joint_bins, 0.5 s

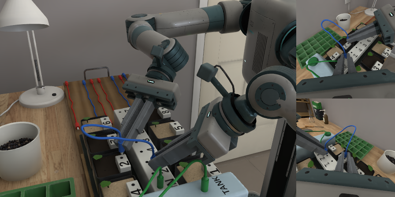R joints 86 -7 -89 102 -146 58 66, 537 366 151, 46 73 -50, 84 -54 0, 11. L joints 130 105 -115 139 -97 63 16, 467 428 148, 65 -27 -71, -38 -93 0, 12. Torso joints 695. Base. Camera 499 879 520, -3 -89 -46, -100 3 -1

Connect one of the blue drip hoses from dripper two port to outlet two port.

123 128 126 127 123 126 128 1 123 130 122 129 120 120 128 0 128 128 128 128
